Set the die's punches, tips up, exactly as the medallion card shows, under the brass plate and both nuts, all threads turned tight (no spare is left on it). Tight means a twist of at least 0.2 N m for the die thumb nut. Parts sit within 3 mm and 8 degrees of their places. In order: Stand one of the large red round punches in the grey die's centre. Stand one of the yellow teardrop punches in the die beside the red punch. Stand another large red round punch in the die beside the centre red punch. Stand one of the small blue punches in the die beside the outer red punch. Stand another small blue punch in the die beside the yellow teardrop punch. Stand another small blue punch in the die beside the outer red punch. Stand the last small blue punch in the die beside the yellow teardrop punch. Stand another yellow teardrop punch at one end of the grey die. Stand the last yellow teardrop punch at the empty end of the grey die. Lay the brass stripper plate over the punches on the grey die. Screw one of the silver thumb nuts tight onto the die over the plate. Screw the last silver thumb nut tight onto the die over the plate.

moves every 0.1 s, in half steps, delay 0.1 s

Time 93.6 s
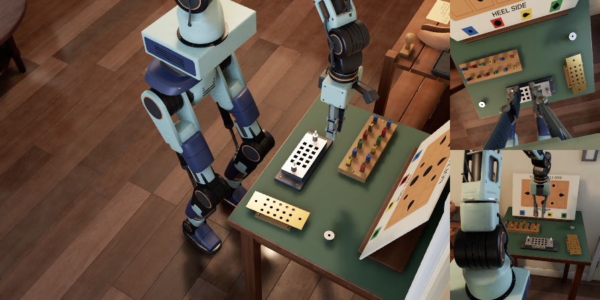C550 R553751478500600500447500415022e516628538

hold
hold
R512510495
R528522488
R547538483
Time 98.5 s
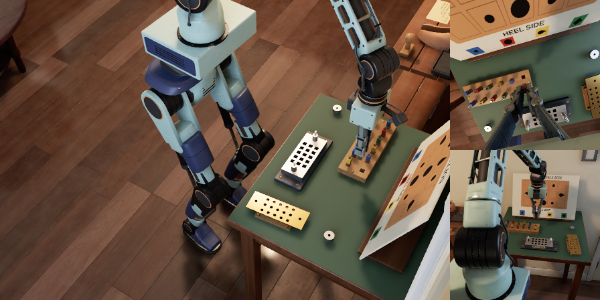C550 R570763474501600500446501416009e530642531

R403478536
R400496537
R401514535
R410528531
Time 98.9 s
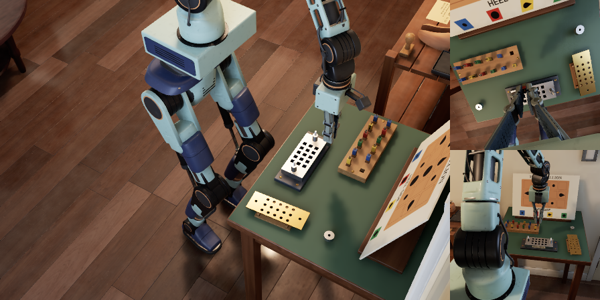C550 R549759481501600500446501416009e517629536

R439542522
R470550513
R490548506
R497538501
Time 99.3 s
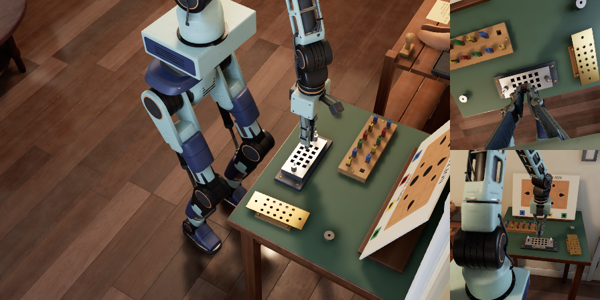C550 R537769486500600500446501416009e513627534

R500520500
hold
hold
hold
hold
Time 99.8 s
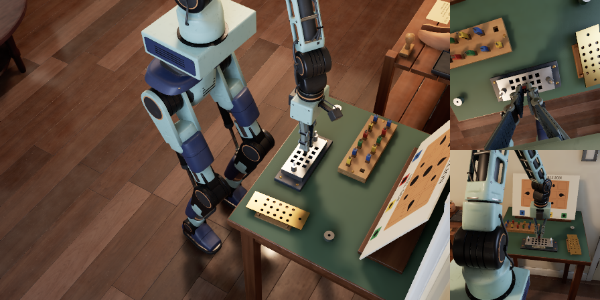C550 R537772486500600500446500416009e516630532

R498502499
R497506498
R497510498
R498512499
R500512500
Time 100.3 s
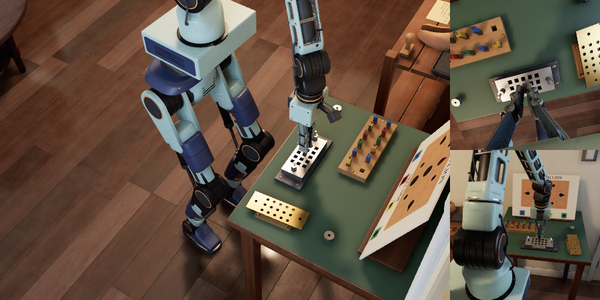C550 R536774485500600500446500416009e516630531

R500512500
R500510500
R501510498
R501510498
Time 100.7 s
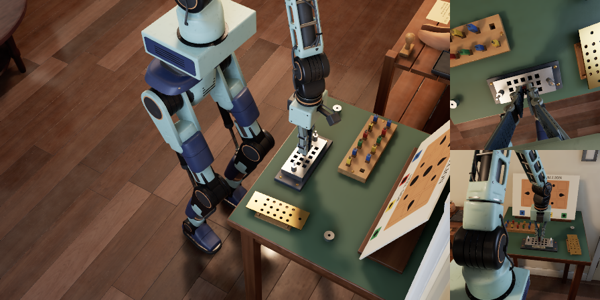C550 R536776485500600500446500416009e517632529

R502512501e509508501
R502510501
hold
hold
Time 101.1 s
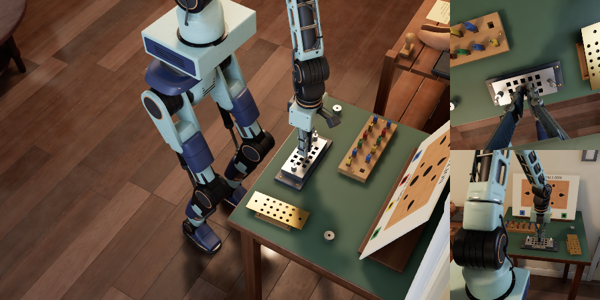C550 R536778486500600500446500416009e518633529

R501502498500500500510
R501502498500500500506
hold
hold
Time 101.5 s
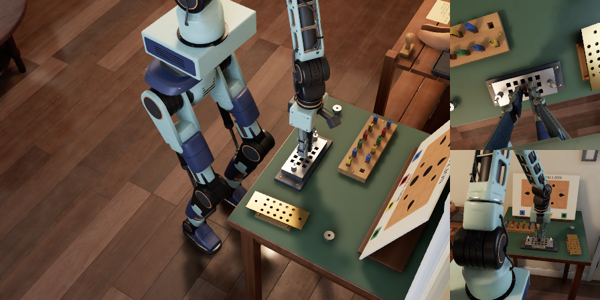C550 R537778485500600500446500416015e518633529

R499494502
R499476502
R505456499
R525446493
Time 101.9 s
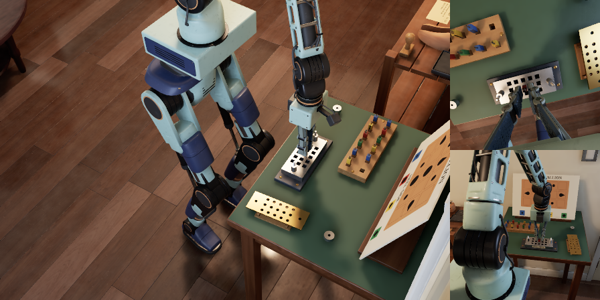C550 R537775485500600500446500416015e517632530

R550450485500500500507
R579468479
R596490474
R599510472
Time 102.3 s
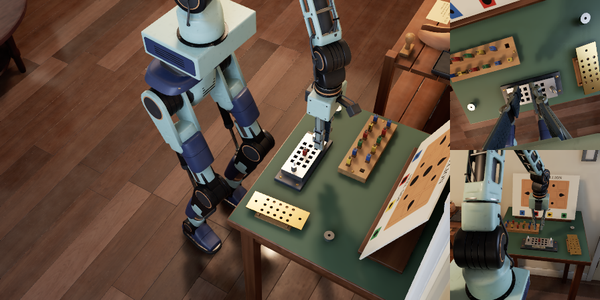C550 R550766482500600500446500416022e518631534

R588526475
R557542485
R527552493
R508548498
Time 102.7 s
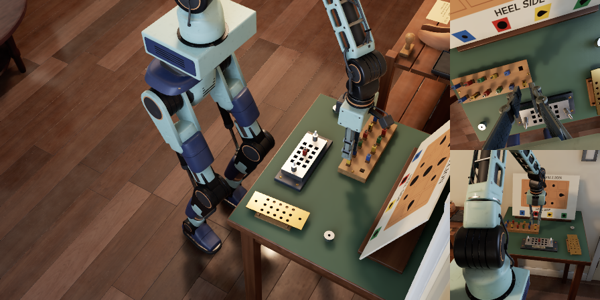C550 R566773478500600501446500416022e529641531

R503534499
R500518500
hold
hold
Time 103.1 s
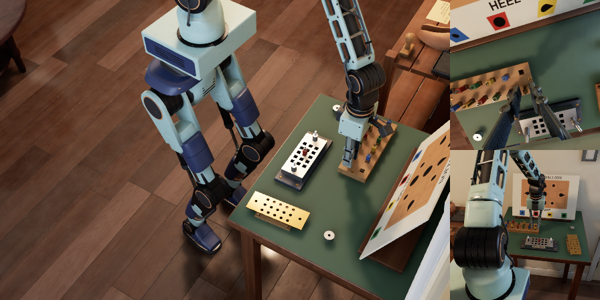C550 R566779477500600500446501416022e531646529

R500498500
Re505500507
hold
hold
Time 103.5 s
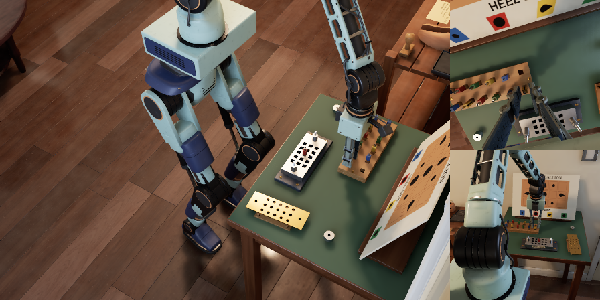C550 R566779477501600500446501416022e532646529

hold
hold
R498500499498500499500
hold
hold
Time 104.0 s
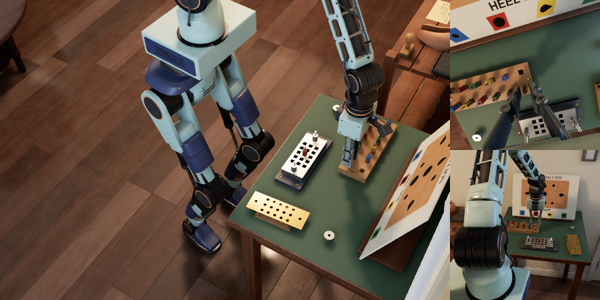C550 R566779477501600500446500416022e532646529

R499500502
R499500502500500500478
hold
hold
hold
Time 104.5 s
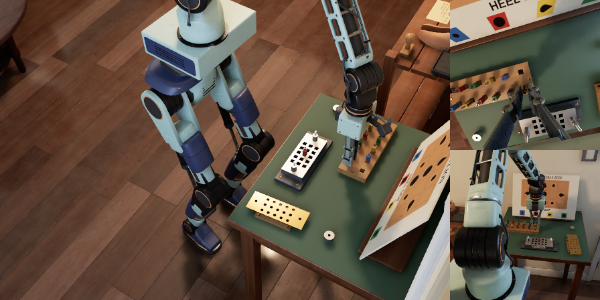C550 R566779477501600499446500416010e532645530

hold
hold
R500488500
R500466500
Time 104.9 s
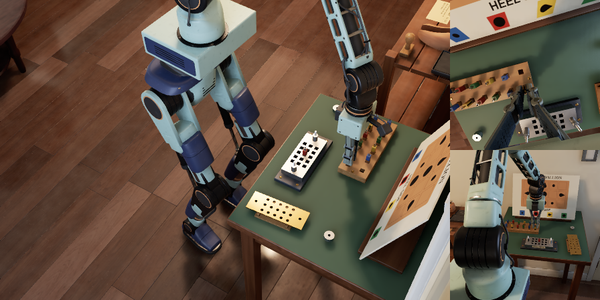C550 R566779478501600499446500416009e532645530

R493438500
R485416503
R462418510
R433444517
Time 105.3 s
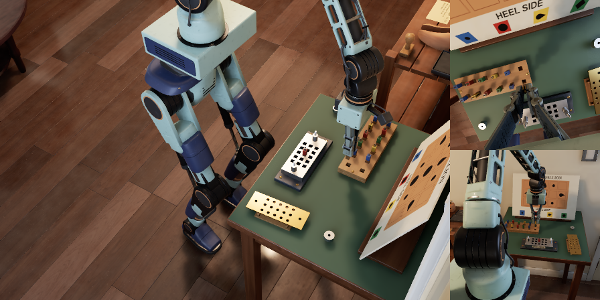C550 R564767478502600499446500416009e526638533

R411478518502500501500
R404508518
R424532516
R456552512
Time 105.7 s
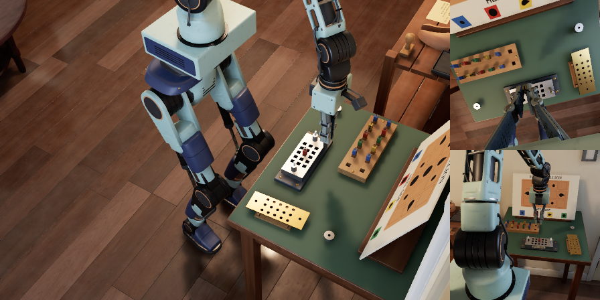C550 R547760481502600500446500416009e515628536

R484556504
R496546500
R498528499
R500512500
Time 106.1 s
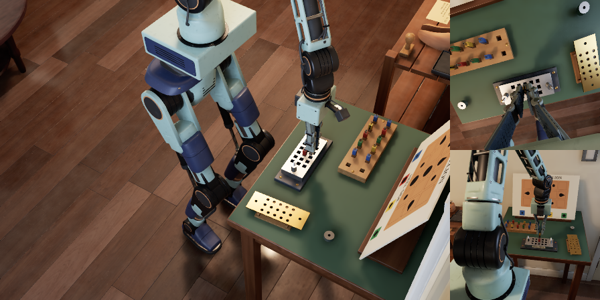C550 R541771483501600500446500416009e517631532

hold
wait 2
R500500500
R498504499
R498508499
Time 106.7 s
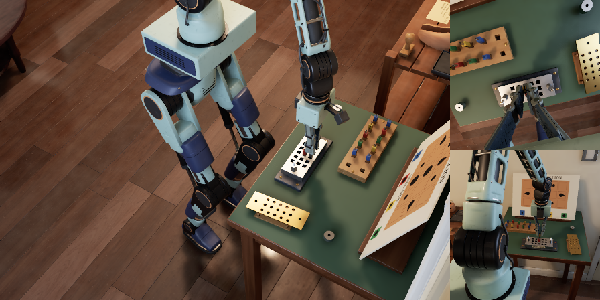C550 R541773483501600500446500416009e517632531

R500510500
R500510500
R500512500
R500512500
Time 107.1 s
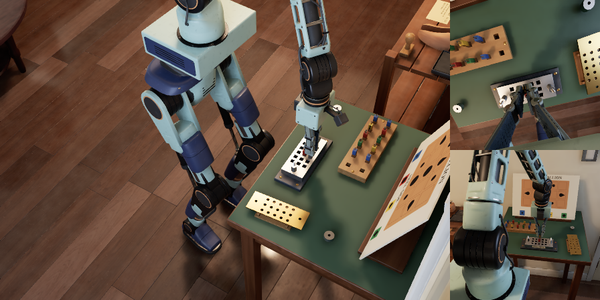C550 R541774483501600500446500416009e518633530

R501510498
R501510498
R501510498
R501508498
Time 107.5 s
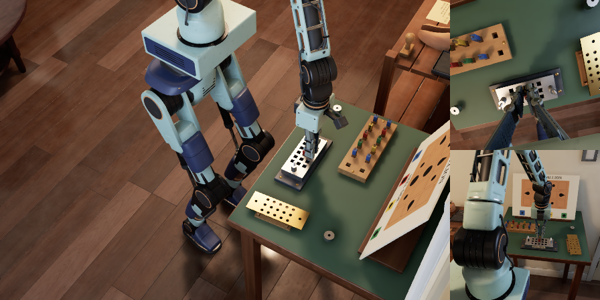C550 R540777483501600500446500416009e519634528

hold
hold
R501502498500500500510
R501502498500500500506
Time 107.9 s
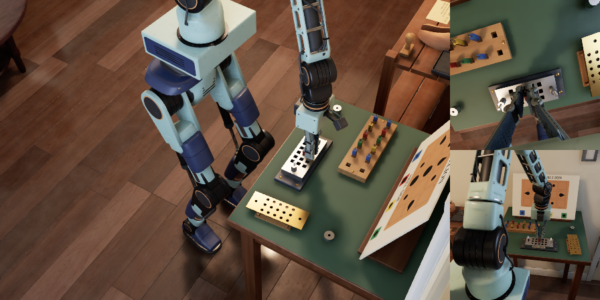C550 R540778483501600500446500416009e519635528

hold
hold
R499498502
R499482502e498490515
